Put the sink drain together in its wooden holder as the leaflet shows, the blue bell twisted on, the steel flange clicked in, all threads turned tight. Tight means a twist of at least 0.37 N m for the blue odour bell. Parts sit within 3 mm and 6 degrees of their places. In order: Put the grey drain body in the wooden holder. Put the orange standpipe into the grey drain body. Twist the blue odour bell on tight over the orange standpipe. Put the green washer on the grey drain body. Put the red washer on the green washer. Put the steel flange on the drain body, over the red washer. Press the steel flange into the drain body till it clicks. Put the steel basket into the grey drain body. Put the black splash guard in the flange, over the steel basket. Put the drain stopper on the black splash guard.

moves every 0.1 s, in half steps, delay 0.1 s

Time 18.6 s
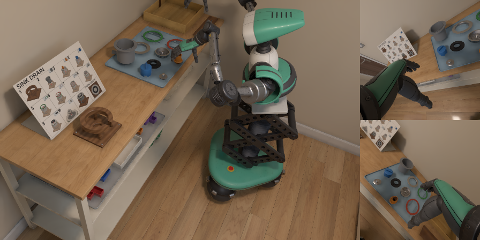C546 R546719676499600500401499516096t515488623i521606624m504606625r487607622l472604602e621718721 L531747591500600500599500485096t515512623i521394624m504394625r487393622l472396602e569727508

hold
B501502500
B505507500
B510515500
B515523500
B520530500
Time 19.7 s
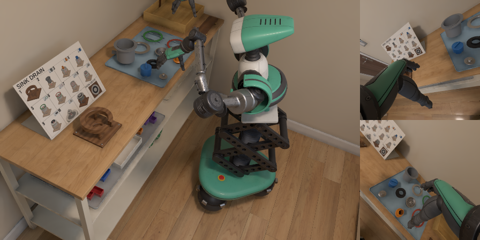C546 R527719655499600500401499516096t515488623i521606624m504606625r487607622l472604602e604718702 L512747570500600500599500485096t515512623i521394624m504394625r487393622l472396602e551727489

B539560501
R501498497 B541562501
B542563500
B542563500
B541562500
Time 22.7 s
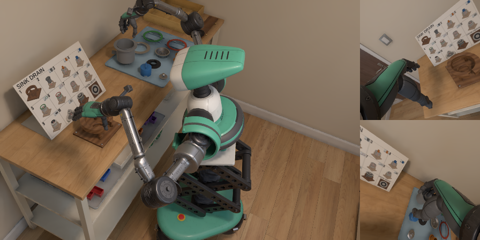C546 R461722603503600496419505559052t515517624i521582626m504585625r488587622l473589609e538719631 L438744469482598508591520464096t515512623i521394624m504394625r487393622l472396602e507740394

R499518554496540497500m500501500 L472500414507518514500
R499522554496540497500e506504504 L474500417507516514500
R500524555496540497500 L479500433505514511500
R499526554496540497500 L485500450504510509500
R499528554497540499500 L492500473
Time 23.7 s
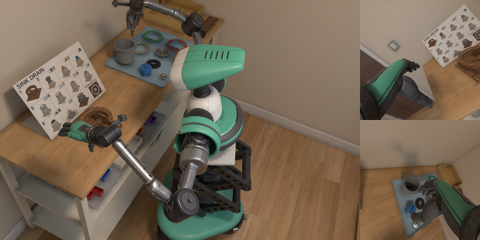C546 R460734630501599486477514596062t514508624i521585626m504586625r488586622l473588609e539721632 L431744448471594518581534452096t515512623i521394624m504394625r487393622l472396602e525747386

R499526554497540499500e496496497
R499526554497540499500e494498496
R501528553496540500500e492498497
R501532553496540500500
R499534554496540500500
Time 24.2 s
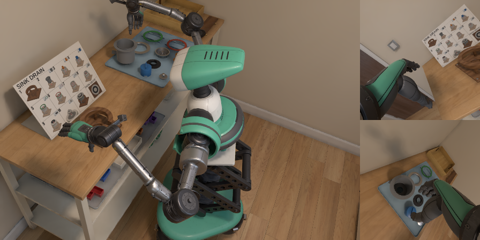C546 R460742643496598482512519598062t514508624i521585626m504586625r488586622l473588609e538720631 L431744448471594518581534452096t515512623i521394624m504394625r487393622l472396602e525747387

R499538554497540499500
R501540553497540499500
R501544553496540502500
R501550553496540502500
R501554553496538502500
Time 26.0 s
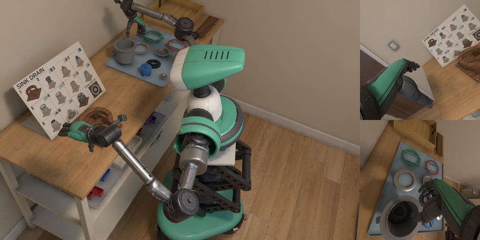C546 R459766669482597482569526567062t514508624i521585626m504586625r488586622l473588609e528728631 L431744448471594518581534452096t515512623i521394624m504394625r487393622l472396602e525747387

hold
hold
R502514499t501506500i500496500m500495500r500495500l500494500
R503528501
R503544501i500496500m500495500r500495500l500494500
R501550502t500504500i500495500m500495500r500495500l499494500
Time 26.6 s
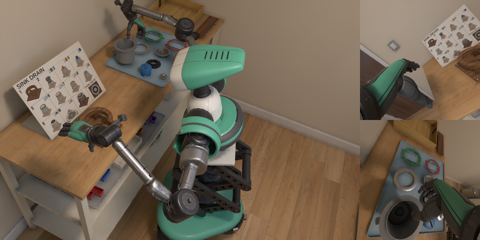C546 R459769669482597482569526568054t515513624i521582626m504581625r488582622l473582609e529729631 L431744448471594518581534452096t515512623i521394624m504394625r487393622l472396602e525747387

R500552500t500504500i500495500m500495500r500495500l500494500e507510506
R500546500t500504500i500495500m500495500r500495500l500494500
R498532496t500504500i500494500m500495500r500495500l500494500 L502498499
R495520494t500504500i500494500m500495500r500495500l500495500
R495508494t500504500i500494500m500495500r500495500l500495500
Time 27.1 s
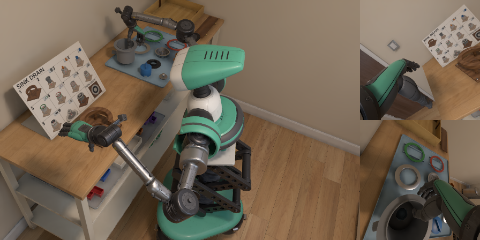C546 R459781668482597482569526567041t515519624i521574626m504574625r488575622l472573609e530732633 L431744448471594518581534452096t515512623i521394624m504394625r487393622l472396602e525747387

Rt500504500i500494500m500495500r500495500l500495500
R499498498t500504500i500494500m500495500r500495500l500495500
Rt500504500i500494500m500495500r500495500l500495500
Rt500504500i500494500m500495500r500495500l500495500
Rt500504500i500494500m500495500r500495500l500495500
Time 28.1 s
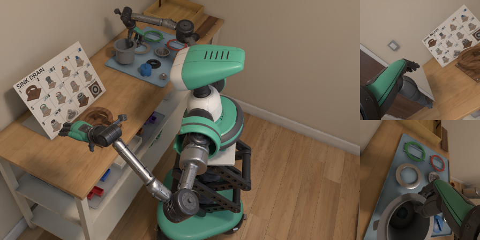C546 R458781668482597482569526567011t515531624i521555626m504558625r488559622l472557609e530733633 L431744448471594518581534452096t515512623i521394624m504394625r487393622l472396602e525747387

Rt500505500i500498499m500495500r500494500
Rt500505500m500495500r500494500
Rt500501500i500499500m500499500r500495500l500498500
Rt501512495i499491497m500498498r500495500l500496500
Rt503524489i498483493m500495496
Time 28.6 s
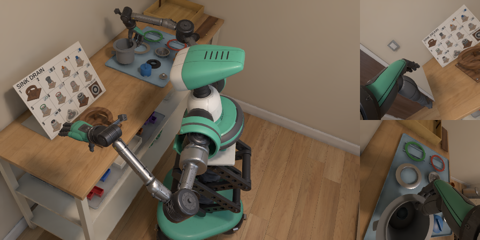C546 R458781668482597482569526567002t515536625i521553626m504553626r488551622l472552609e530733633 L431744448471594518581534452096t515512623i521394624m504394625r487393622l472396602e525747387

Rt504533483i498480490m500492495
Rt505531484i500480490
Ri502479490m501493497r500499500
Rt505530485
Rt504530485
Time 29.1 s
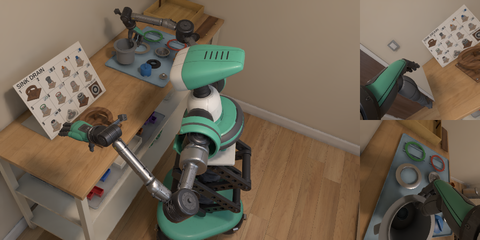C546 R458781668482597482569525568000t515539623i521551625m504552624r488548622l472549609e530733633 L431744448471594518581534452096t515512623i521394624m504394625r487393622l472396602e525747387

hold
hold
R502496499
hold
R501496502
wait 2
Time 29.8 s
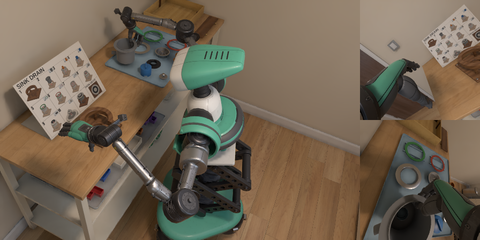C546 R458781668482597482569525568000t515539623i520551625m504552624r488547622l472549609e530732633 L431744448471594518581534452096t515512623i521394624m504394625r487393622l472396602e525747387

hold
R502474499
R501448497
R499416494499498503500
R498404486499494503500
R491416467499480503500
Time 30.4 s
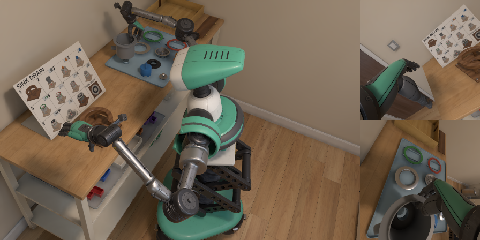C546 R458770667481597482569526568000t515539623i520551625m504552624r488547622l472550609e529730632 L431744448471594518581534452096t515512623i521394624m504394625r487393622l472396602e525747387

R487442449500468500500
R482470440500460500500
R481484436500458500500
R482492435500458500500
R482492435498458501500
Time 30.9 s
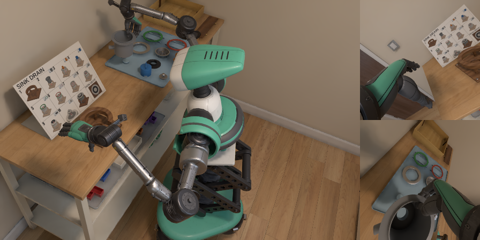C546 R454759654487597478545526585000t515539623i520551625m504552624r488547622l472550609e531725631 L431744448471594518581534452096t515512623i521394624m504394625r487393622l472396602e525747387

R482492435498458501500
R482492433498458501500e504492498
R480492430499458498500e499488494
R479492428497458499500e497488493
R479494428498460501500
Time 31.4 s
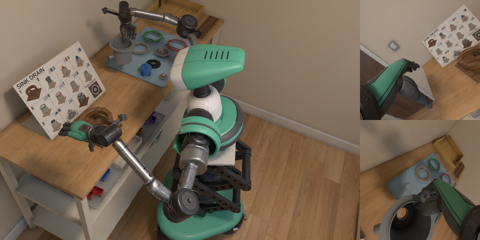C546 R450758637497597475512525596000t515539623i520551625m504552624r488547622l472549609e532724631 L431744448471594518581534452096t515512623i521394624m504394625r487393622l472396602e525747387

R479492428498460501500
R478492426500458500500
R477492424500458500500
R476494423498458501500
R476494423498460501500
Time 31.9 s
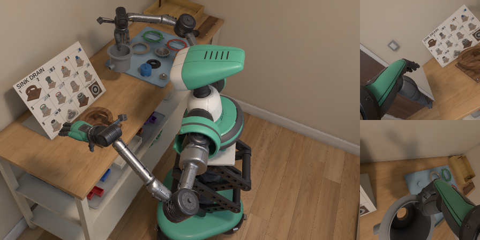C546 R445756618506597476477525594000t515539623i520551625m504552624r488547622l472549609e529722628 L431744448471594518581534452096t515512623i521394624m504394625r487393622l472396602e525747387

R474494422498458501500e475486481
R471494421498458501500e474484477
R470496419497458499500e470486474
R469498417499460498500
R468498418500460500500t503530486
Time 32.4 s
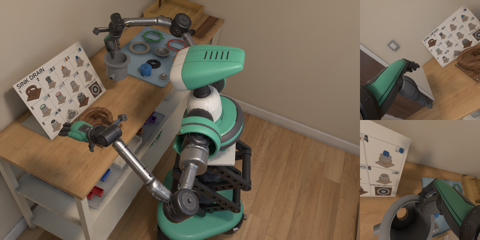C546 R438755598515597479445526579000t515539623i520551625m504552624r488547622l472549609e522719623 L431744448471594518581534452096t515512623i521394624m504394625r487393622l472396602e525747387

R468498418498460501500
R471498416498458501500
R472498414498458501500
R474498413498458501500
R474498413500460500500e468492460
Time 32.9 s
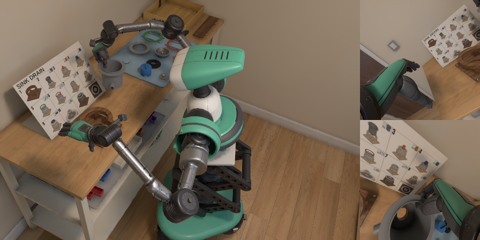C546 R430755577521597486420525555000t515539624i520551625m504552624r488547622l472550609e513718615 L431744448471594518581534452096t515512623i521394624m504394625r487393622l472396602e525747387

R476498412500460500500
R477498409500458500500
R478500411498458501500
R478498411498458501500
R480498412498460501500
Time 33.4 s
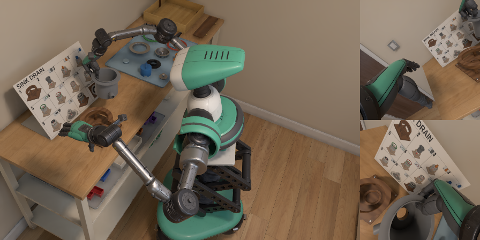C546 R424755555525597494406525523000t515539624i520551625m504552624r488547622l472550609e504717604 L431744448471594518581534452096t515512623i521394624m504394625r487393622l472396602e525747387

R483498408498460501500
R485498408500460500500
R486498409500458500500
R486498409500458500500
R486500411500460500500
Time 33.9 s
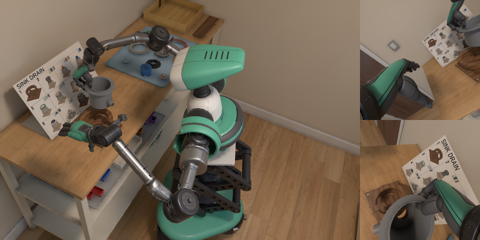C546 R420755532525597504404525488000t515539624i520551625m504552624r488547622l472550609e495719589 L431744448471594518581534452096t515512623i521394624m504394625r487393622l472396602e525747387

R488510415500462500500
R490522423498468501500
R493536448498480501500e487516464
R497540475e492514488
R500526496500498500500e496508500
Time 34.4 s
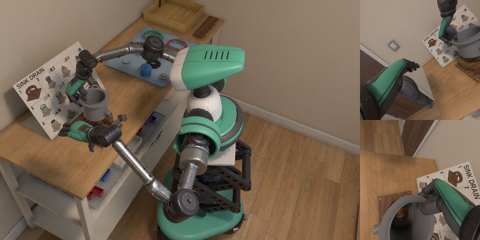C546 R417761515523597510411525463000t515539624i521552625m504552624r488547622l472550609e490723574 L431744448471594518581534452096t515512623i521394624m504394625r487393622l472396602e525747387

Re499504503
hold
R502498499
hold
R500502500502502499500
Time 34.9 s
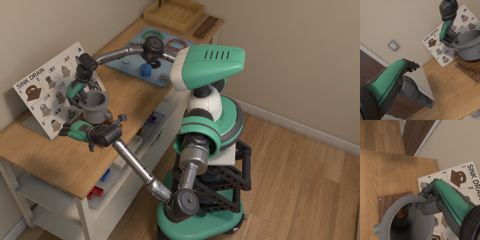C546 R417763514523597510411525463000t515539624i521552625m504552624r488547622l472550609e490724575 L431744448471594518581534452096t515512623i521394624m504394625r487393622l472396602e525746387

R499504503504504498500
R501508502505506497500
R501508502506506499500
R501510502506504499500
R500510500
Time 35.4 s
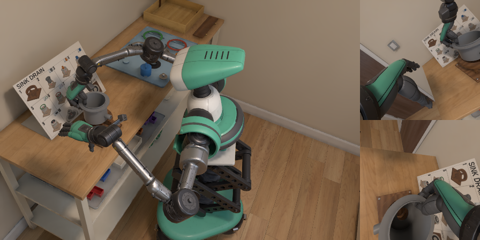C546 R417765515524596513409527467000t515539624i520552625m504552624r488547622l472550609e489724573 L431744448471594518581534452096t515512623i521394624m504394625r487393622l472396602e525746386

R502510499
R502510499
R501510502
R501510502
R501510502
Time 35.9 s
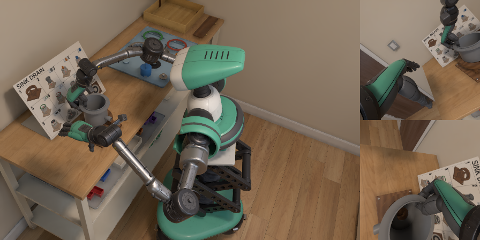C546 R417768515524596513409527468000t515539624i521552625m504552624r488547622l472550609e489725573 L431744448471594518581534452096t515512623i521394624m504394625r487393622l472396602e525746386

R502510499
R502510499
R502510499
R501510502
R500510500t502529486m500493497l500499500
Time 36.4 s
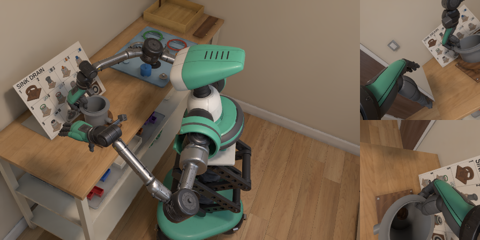C546 R417771515524596514409527468000t515539624i521552625m504552624r488547622l472550609e489727574 L431744448471594518581534452096t515512623i521394624m504394625r487393622l472396602e525746387

R500510500
R502510499
R503510501
R501510502
R501510502
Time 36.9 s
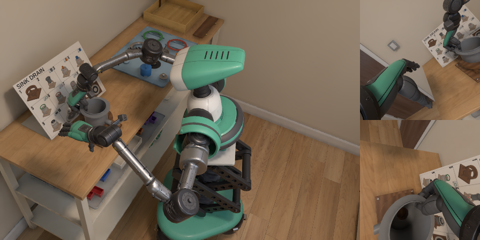C546 R417774515524596513409527468000t515539624i520551625m503552624r488547622l471549609e489728575 L431744448471594518581534452096t515512623i521394624m504394625r487393622l472396602e525746386

R500510500
R502510499
R502508499
R502508499i498479489m501494497l501498499
R503508501
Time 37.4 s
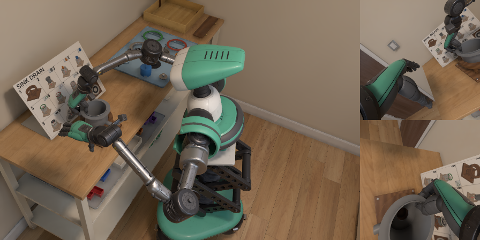C546 R417777515524596514409527468000t515539624i521551625m503552624r488547622l471549609e488729575 L431744448471594518581534452096t515512623i521394624m504394625r487393622l472396602e525746386

R503508501
R501506502
R502508499
R502508499
R502506499
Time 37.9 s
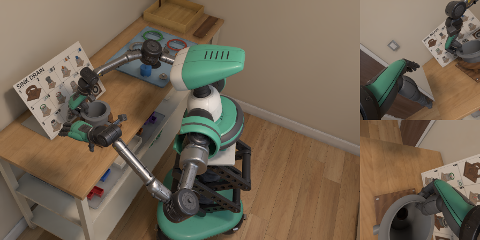C546 R417780515524596513409527468000t515539624i522551625m504552624r488547622l472548609e488730576 L431744448471594518581534452096t515512623i521394624m504394625r487393622l472396602e525746386

hold
hold
Rt495491500i500507501m500507500r501507500l496509502
Rt493478501l494512503
Rt490466501i499507501m500510502r501509502l495512503
R501500502t493467500i499507500m500514505r501515504l496513502
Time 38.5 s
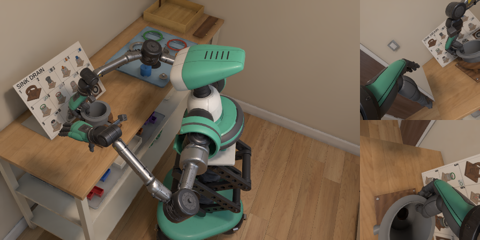C546 R417780515524596514409528468016t510526624i522556626m504557624r488553622l467558611e488730576 L431744448471594518581534452096t515512623i521394624m504394625r487393622l472396602e525746386

Ri499507500m500514505r501515504l497513501
Rt498486498i499507500m500514503r500515503l498514500
Rt498490498i500508500m501512501r500515502l499514499
Rt498491498i500508500m501511500r500513501l500514498
Ri500509500m500511500r500512500l501513497
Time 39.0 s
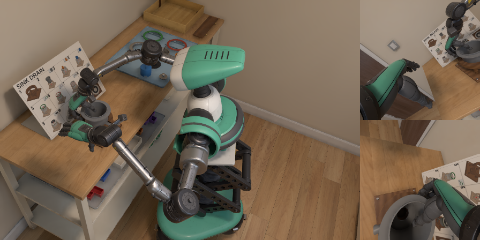C546 R417780515524596514409528468064t504494623i521567626m504578629r489576628l463579612e488730576 L431744448471594518581534452096t515512623i521394624m504394625r487393622l472396602e525746386

Ri500511500m500511499r499511499l502511497
Ri500511500m500511499r499510498l503510497
Ri500511500m500511499r499510498l504510496
Ri500508499m500511498r500510498l504510496
Rm500511497r500511497l505509496
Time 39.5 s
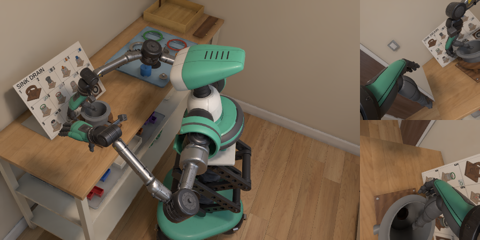C546 R417780515524596514409528468085t503490622i521583626m504595628r488593626l468594607e488730576 L431744448471594518581534452096t515512623i521394624m504394625r487393622l472396602e525746387

Ri500502500m500509497r500511497l503508495
R502500499r499509497
hold
Rm500501500
hold
hold
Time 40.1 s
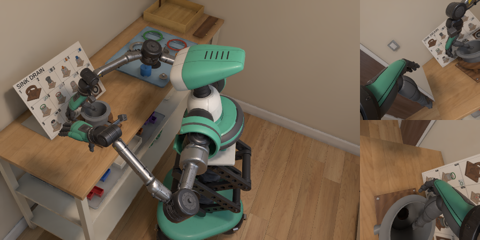C546 R417780515524596514409528468092t502490622i521587626m504606625r487607622l472601604e488730576 L431744448471594518581534452096t515512623i521394624m504394625r487393622l472396602e525746386

R498500501t513499501i500517499m500498500r500498500l500503499
R496498500t513498501m499500500r500499500l500504498
R495492498m500501500
R496482497i500506499m500501500r500501500
R499468498
R500456500
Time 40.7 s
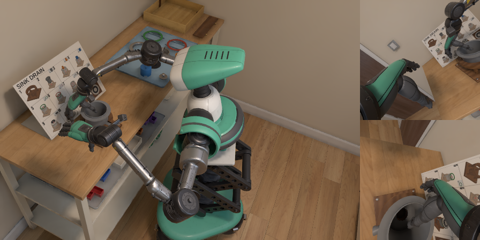C546 R416779515524596514409528468096t515488623i521604625m504606625r487606622l472605602e488730575 L431744448471594518581534452096t515512623i521394624m504394625r487393622l472396602e525746386

R500440500
R498430501
R500436500
R500454500
R500474500
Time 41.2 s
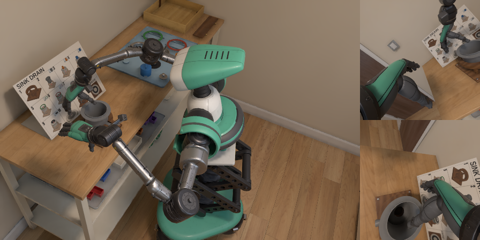C546 R416765515524596513409527468096t515488623i521606624m504606625r487607622l472605602e489725571 L431744448471594518581534452096t515512623i521394624m504394625r487393622l472396602e525746387

R500490500
hold
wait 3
R500500504
R499498512497502499500
R499496521497504499500
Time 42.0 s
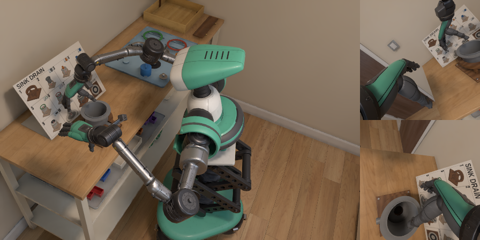C546 R416762515524596514409528468096t515488623i521606624m504606625r487607622l472605602e490724570 L431744448471594518581534452096t515512623i521394624m504394625r487393622l472396602e525746387

R498494532495506498500
R496494544495506498500
R495494555493508499500
R498492565492508497500
R499490578492510497500
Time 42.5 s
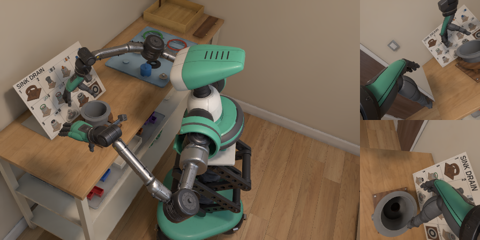C546 R415761523526596508408527471096t515488623i521606624m504606625r487607622l472605602e490724578 L431744448471594518581534452096t515512623i521394624m504394625r487393622l472396602e525746386

R502490588490512498500
R504492598488514499500e520514579
R508492605488516497500e525522581 Le496504500
R512492614488518497500e530524581
R520488621488518499500e540518585
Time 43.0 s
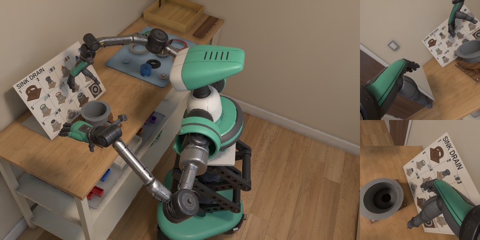C546 R416759545528596496406527479096t515488623i521606624m504606625r487607622l472605602e495727596 L431744448471594518581534452096t515512623i521394624m504394625r487393622l472396602e525747387

R531490629489518501500e548522588
R538494635489520501500e560528589
R543492637490522502500e570528586
R553496639493524503500e579528582
R564496640493526503500e590530577
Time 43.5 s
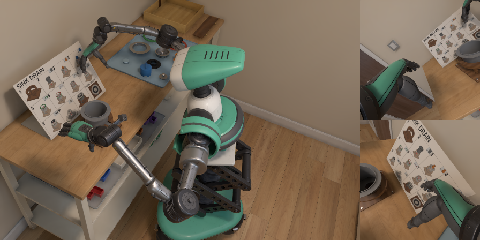C546 R423757577525595482403524493096t515488623i521606624m504606625r487607622l472605602e508733619 L431744448471594518581534452096t515512623i521394624m504394625r487393622l472396602e525747387

R575494639493526503500e595530570
R585498637495526504500
R592502633497528504500
R600494625500530504500
R611498618502530504500
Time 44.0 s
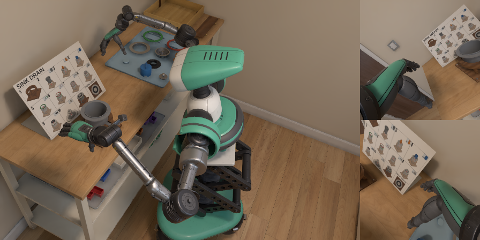C546 R442756612515595473403520515096t515488623i521606624m504606625r487607622l472605602e534741636 L431744448471594518581534452096t515512623i521394624m504394625r487393622l472396602e525747387

R618500608504530503500
R622502597505530502500
R621500586507530501500e619520494
R622500575509528500500e617514484
R623498563511528499500e613508477
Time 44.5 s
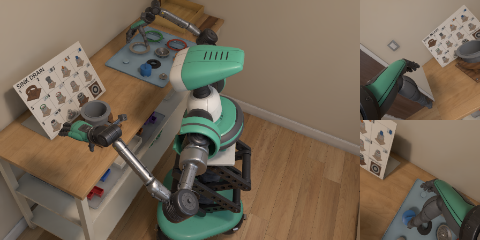C546 R471757638505596473410516541096t515488623i521606624m504606625r487607622l472605602e565747640 L431744448471594518581534452096t515512623i521394624m504394625r487393622l472396602e525747387

R623502554510528498500e605508470
R616498544510528498500e600508463
R609498534511526495500e589504460
R605498525511524495500
R597500518510524493500
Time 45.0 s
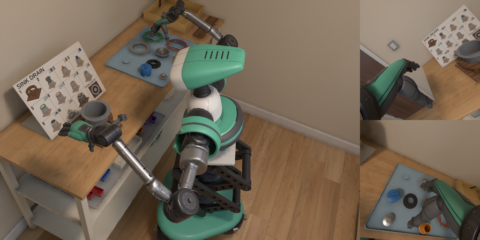C546 R500757652499598481423511563096t515488623i521606624m504606625r487607622l472605602e592749632 L431743448471594518581534452096t515512623i521394624m504394625r487393622l472396602e525746386

R587496512511522495500
R579498507510520493500e556494455
R569498505508516494500e552490455
R558498501506514495500e538494464
R548498499506512495500e532498469
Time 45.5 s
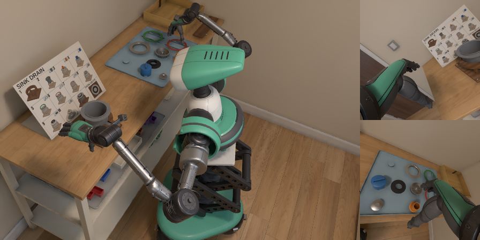C546 R522757655501600490437508577096t515488623i521606624m504606625r487607622l472605602e608749621 L431744448471594518581534452096t515512623i521394624m504394625r487393622l472396602e525747387

R539498499505510496500e526500475
R530500499503508496500e520494477
R520500499503506496500e513496485
R509498500
hold
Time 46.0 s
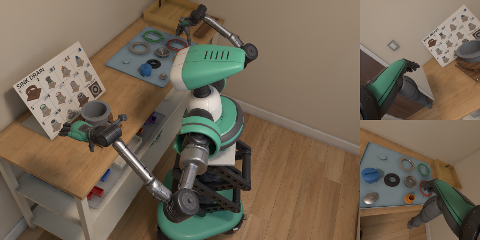C546 R532757655504600494444507582096t515488623i521606624m504606625r487607622l472605602e614748615 L431744448471594518581534452096t515512623i521394624m504394625r487393622l472396602e525747387

hold
R500500500
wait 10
R498500501500508500500
R495500503501516502500
R488502503500524500500
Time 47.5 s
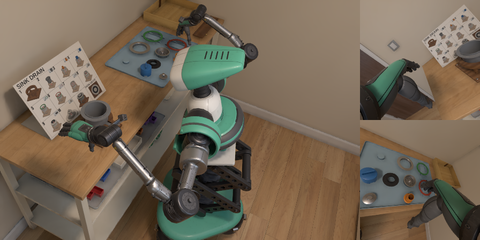C546 R532757655504600494447507584096t515488623i521606624m504606625r487607622l472605602e614748615 L431744448471594518581534452096t515512623i521394624m504394625r487393622l472396602e525747387

R485504505500530500500
R483508506500536500500
R481512507500538500500
R481516507500538500500e475484523
R484518508500538500500
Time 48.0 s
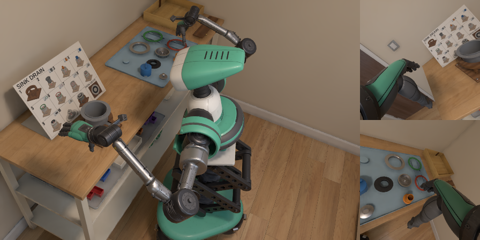C546 R528759656502600493473507596096t515488623i521606624m504606625r487607622l472605602e611743618 L431744448471594518581534452096t515512623i521394624m504394625r487393622l472396602e525747387

R484522508500540500500
R483526506500540500500e475472518
R483530506500538500500e476464514
R483534506500538500500e474458510
R484538508500538500500e470460512
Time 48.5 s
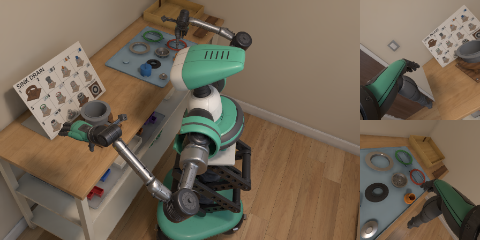C546 R523765658499600493506507600096t515488623i521606624m504606625r487607622l472605602e604737623 L431744448471594518581534452096t515512623i521394624m504394625r487393622l472396602e525746386

R481540507500538500500e465464515
R483538506500538500500e461466516
R483540506500538500500e458472518
R483540506500540500500e456476519
R483540506500540500500e454480520
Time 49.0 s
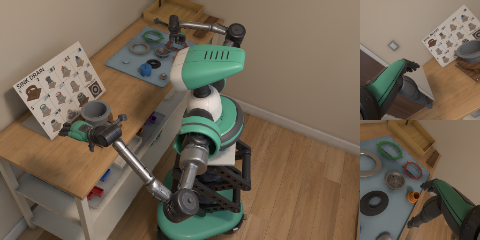C546 R518775660497600493539507592096t515488623i521606624m504606625r487607622l472605602e596728626 L431744448471594518581534452096t515512623i521394624m504394625r487393622l472396602e525747387

R486538507500536500500e453484518
R486534507500532500500e459488515
R489528505500526500500e464492513
R493518503500520500500e476496509
R496508502
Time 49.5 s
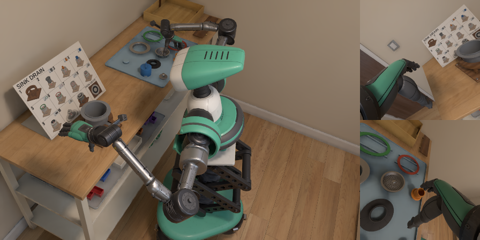C546 R515784661496600494563507577096t515488623i521606624m504606625r487607622l472605602e585724631 L431744448471594518581534452096t515512623i521394624m504394625r487393622l472396602e525747387

hold
R500500500
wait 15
Ri500495501
Ri501492502
Ri501492502
Ri500491501
